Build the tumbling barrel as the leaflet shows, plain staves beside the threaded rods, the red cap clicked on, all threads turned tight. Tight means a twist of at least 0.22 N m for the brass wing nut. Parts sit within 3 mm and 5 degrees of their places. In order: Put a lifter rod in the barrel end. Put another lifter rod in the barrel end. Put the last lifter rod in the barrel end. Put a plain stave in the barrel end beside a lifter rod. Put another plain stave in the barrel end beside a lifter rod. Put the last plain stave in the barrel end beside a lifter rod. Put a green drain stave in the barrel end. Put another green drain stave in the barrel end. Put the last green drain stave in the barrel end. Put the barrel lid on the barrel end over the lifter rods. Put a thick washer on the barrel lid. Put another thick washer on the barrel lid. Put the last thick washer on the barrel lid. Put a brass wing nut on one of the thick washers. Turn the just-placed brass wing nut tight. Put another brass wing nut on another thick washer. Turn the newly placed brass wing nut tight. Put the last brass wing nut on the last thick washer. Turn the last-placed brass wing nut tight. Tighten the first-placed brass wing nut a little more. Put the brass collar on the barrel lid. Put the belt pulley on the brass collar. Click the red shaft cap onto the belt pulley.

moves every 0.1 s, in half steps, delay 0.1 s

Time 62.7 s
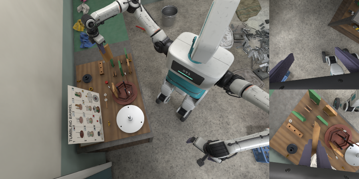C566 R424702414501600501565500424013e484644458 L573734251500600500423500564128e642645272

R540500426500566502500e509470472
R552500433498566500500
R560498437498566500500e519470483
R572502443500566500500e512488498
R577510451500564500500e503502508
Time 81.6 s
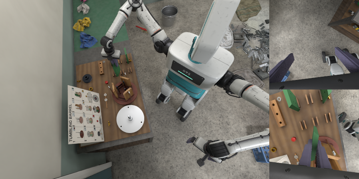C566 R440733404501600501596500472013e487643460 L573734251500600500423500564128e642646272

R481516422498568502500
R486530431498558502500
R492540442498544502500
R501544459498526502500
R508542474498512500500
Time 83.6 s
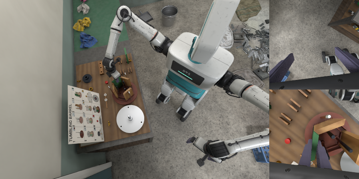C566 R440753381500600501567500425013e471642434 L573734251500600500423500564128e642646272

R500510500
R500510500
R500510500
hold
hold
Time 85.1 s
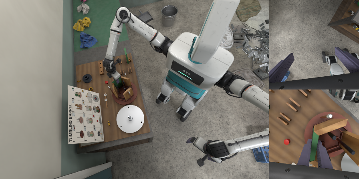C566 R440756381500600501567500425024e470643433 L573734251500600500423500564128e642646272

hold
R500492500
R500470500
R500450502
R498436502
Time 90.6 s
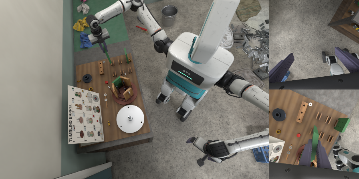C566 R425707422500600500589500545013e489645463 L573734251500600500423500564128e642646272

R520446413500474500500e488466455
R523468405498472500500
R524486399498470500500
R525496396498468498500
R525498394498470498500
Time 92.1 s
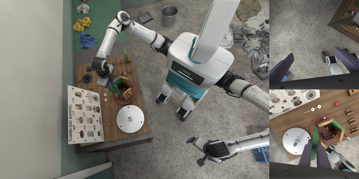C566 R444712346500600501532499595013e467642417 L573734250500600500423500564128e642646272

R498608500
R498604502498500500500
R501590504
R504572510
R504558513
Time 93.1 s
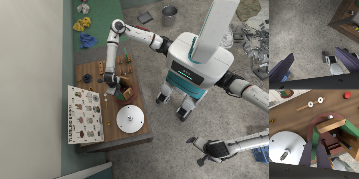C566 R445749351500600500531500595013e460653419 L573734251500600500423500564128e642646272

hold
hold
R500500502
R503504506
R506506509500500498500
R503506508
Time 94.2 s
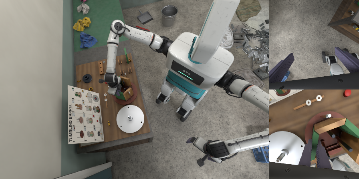C566 R446753352501600500531500595013e460655419 L573734251500600500423500564128e642646272

R500510500
R500512500
R500510500
R500508500
hold
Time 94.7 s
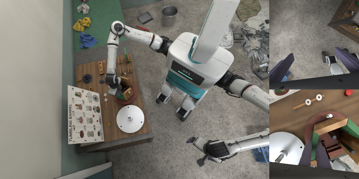C566 R446756352500600500532500595013e459655419 L573734251500600500423500564128e642646272

hold
hold
R500500500
hold
hold
hold
R500502500500500500511
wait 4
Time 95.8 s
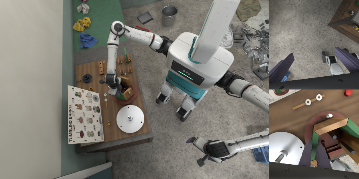C566 R446756352500600500532500595024e459655418 L573734251500600500423500564128e642646272

hold
R500490500
R500468500
R500446500
R497432507500506500500
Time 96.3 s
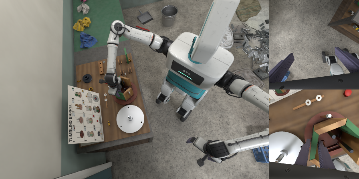C566 R446753352500600500532500595024e460654419 L573734251500600500423500564128e642646272

R493434517500520500500
R486458539500542500500
R481484556502562500503
R478498563502570500500
R478500564502570500500
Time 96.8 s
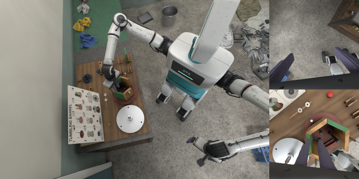C566 R443740360500600500558500581024e463651429 L573734251500600500423500564128e642646272

R478500564500568500500
R478500563500568500500e511522555
R482500564502570500500e513524553
R484500563502570500500
R488500563502570500500
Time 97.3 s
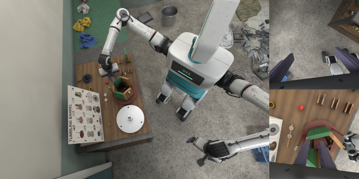C566 R437740379501600499598499521027e468657448 L573734251500600500423500564128e642646272

R491502564502570500500
R495502566502568500503
R499500565502568500500e533490537
R500500563504570499500e539464526
R504502562504570499504
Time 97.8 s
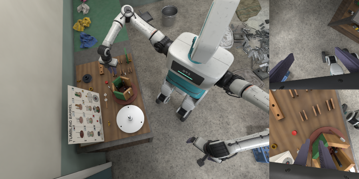C566 R435740397501600499590499457027e476657460 L573734251500600500423500564128e642646272

R508504561502570500500
R511502563502568502500
R513502563502568500500
R512504561500570500500
R512504559502570500503
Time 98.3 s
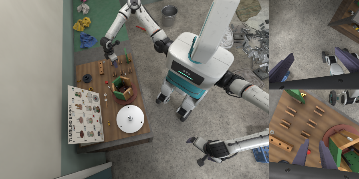C566 R438741414501600500544499410031e489647464 L573734251500600500423500564128e642646272

R512502559502568500500
R512504559502568500500
R514504560500568500500
R516502558500570500500
R519502556502570500500e535478500
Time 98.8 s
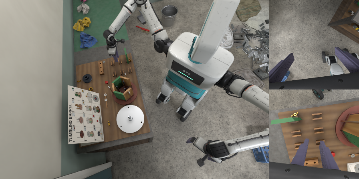C566 R441742429500600499485500401034e498640465 L573734251500600500423500564128e642646272

R523504553502568500500e536492510
R527504552500568500503e539500518
R529504552500570500500e540504522
R529504550502570500500e537500516
R531504550502568498500
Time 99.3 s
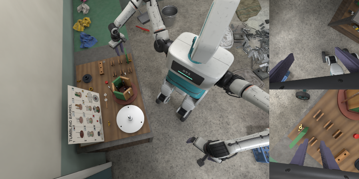C566 R448743443500600499427499432037e509638468 L573734251500600500423500564128e642646272

R528506546502564498500
R522516537502550500500
R515522526502534500500
R508514513500516500500
R503504504500504500500
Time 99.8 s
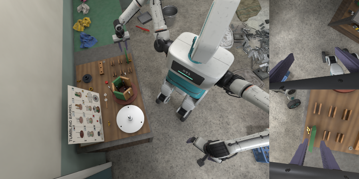C566 R455747455500600500402500479037e514635467 L573734251500600500423500564128e642646272

hold
hold
R502516500
R506534501
R504546501
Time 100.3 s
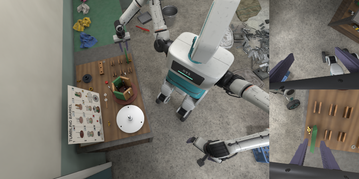C566 R456750455500600500402500479037e513636467 L573734251500600500423500564128e642646272

R500546502
R500538500
R500528500500500500463
R502514500e492508503
Re501504504
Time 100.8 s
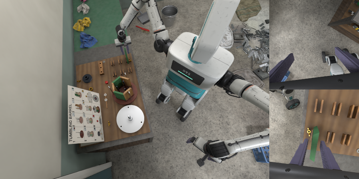C566 R456759455501600500402500479037e507639468 L573734251500600500423500564128e642646272

hold
hold
hold
R500496500
R500474500
R500448498500498500500
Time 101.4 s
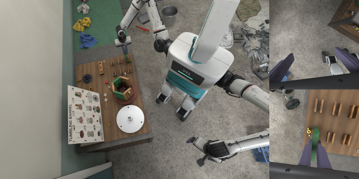C566 R456758455500600500402500479013e509638468 L573734251500600500423500564128e642646272

R504428485500484500500
R507420468500468500500e556508521
R507412458500456500500e559544549
R509406456500450500500e545556551
R508404454500448500500e524558545
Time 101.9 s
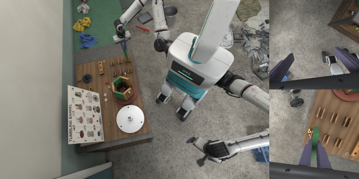C566 R457737448500600501411500454013e523642475 L573734251500600500423500564128e642646272

R510406452500448498500e498562539
R510406452498448498500e475566535
R510406450498446498500e457550521
R511414445500440498500e448522503
R512428439500434498500
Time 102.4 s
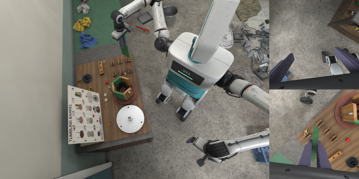C566 R460713436500600500440500420013e519654482 L573734251500600500423500564128e642645272

R513450435498430498500
R513472435498430498500e453496484
R513488435498430500500e462484478
R513496435498430500500e472474476
R513500435498432498500e461484476
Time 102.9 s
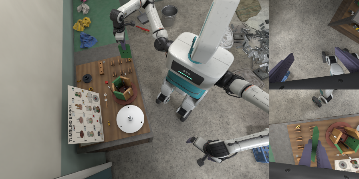C566 R464701418500600501507501400013e504652476 L573734251500600500423500564128e642645272

R514500437498432498500e457490475
R514502437498432498500e460486470
R516500437498432500500e454492467
R514500437498430500500e446502467
R514500437498430498500e449498462
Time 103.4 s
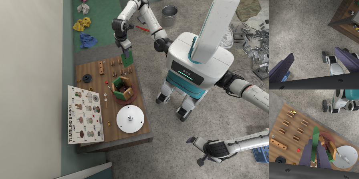C566 R467701402500600501562501421013e494649470 L573734251500600500423500564128e642646272

R514500437498432498500
R514500437498432498500
R514500437498432498500
R514504437498432500500
R512526439498436500500
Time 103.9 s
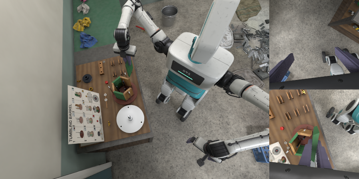C566 R472702383501600501599500483013e482644455 L573734251500600500423500564128e642646272

R511552445498442500500
R506580464498460498500e463520472
R503598483498482498500e463534486
R501608496e468536493
R500606500e474530490
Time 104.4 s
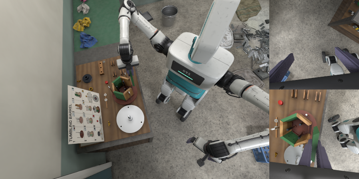C566 R474721373501600500598499521013e473648447 L573734251500600500423500564128e642646272

R496590501500500500500e478524488
R492574499
R488560498
R486548498
R483542497
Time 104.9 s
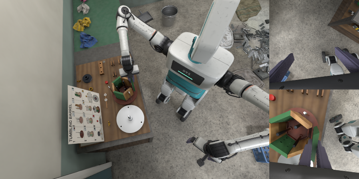C566 R472743373501600501598499521013e468652443 L573734251500600500423500564128e642646272

R483538497
R489522498
hold
R500498500
hold
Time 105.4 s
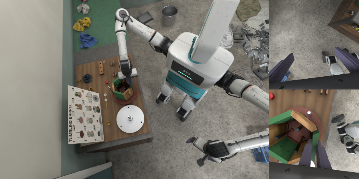C566 R469750372501600500598499521013e466654441 L573734251500600500423500564128e642646272

hold
R496502501500500502500
R492504499
R494508499
R496510501
R498510500
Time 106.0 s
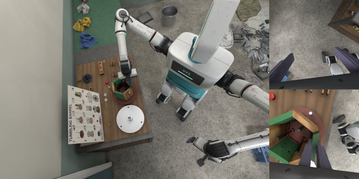C566 R468751372500600500598500521013e466654441 L573734251500600500423500564128e642646272

R500510500
R500510500
R502510500
R500510500
R500510500
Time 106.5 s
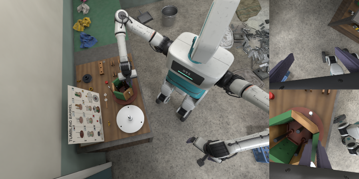C566 R468754372500600500598500521013e465654439 L573734251500600500423500564128e642646272

R500510500
R500508500
hold
hold
R500500500
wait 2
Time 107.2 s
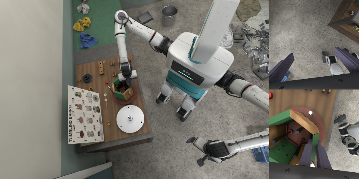C566 R468756372500600500598500521013e464655439 L573734251500600500423500564128e642646272

hold
R500500500500500500511
hold
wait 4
R500492500
R500468500
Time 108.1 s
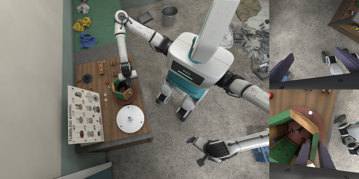C566 R468756372500600500598500521024e465655439 L573734251500600500423500564128e642646272

R499446504
R497434517
R492432534500500500505
R485436553e523546575
R482444564502502500510e513590577
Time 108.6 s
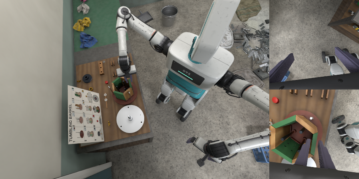C566 R466740377500600499598500521024e470659454 L573734250500600500423500564128e642646272

R485464557e510584557
R488482549502500502500e523528539
R488486547e540472534
R490488548504500499505e548454534
R486502559502500500500
